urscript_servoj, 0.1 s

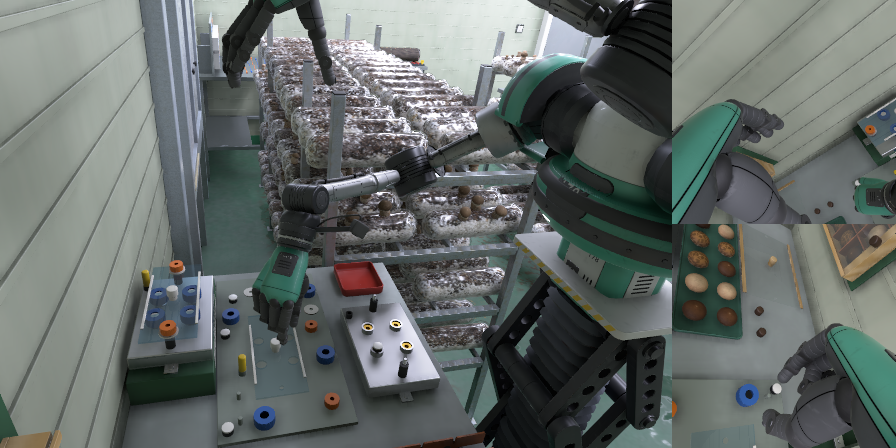R joints 45 28 -48 85 63 -65 -23, 522 -50 192, 0 1 -100, 50 87 1, 17, tips 15 25 124, 15 69 126, 6 44 74, -10 40 66, -21 39 60. L joints 121 5 -86 61 -97 91 -124, 533 -50 606, 0 0 -100, -100 0 0, 96, tips 15 12 123, 21 -106 124, 4 -106 125, -13 -107 122, -28 -104 102. Torso joints 448. Base. Camera 604 525 720, -22 -85 -48, -97 22 6
servoj([0.7856, 0.4841, -0.8404, 1.4906, 1.1049, -1.1362, -0.3976]) # right
rq_move(210) # right
set_thumb([0.015, 0.025, 0.124]) # right
set_index([0.015, 0.069, 0.126]) # right
set_middle([0.006, 0.044, 0.074]) # right
set_ring([-0.010, 0.040, 0.066]) # right
set_little([-0.021, 0.039, 0.060]) # right
servoj([2.1123, 0.0923, -1.4953, 1.0684, -1.6939, 1.5806, -2.1709]) # left
rq_move(0) # left
set_thumb([0.015, 0.012, 0.123]) # left
set_index([0.021, -0.106, 0.124]) # left
set_middle([0.004, -0.106, 0.125]) # left
set_ring([-0.013, -0.107, 0.122]) # left
set_little([-0.028, -0.104, 0.102]) # left
set_torso([0.448])
set_base([0.000, 0.000, 0.0000])

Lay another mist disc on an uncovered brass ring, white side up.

servoj([0.9345, 0.3274, -0.8447, 1.2040, 1.1448, -1.1513, -0.5306]) # right
set_index([0.015, 0.069, 0.125]) # right
set_ring([-0.010, 0.040, 0.065]) # right
set_little([-0.021, 0.039, 0.059]) # right
servoj([2.1119, 0.0933, -1.4948, 1.0690, -1.6933, 1.5805, -2.1710]) # left
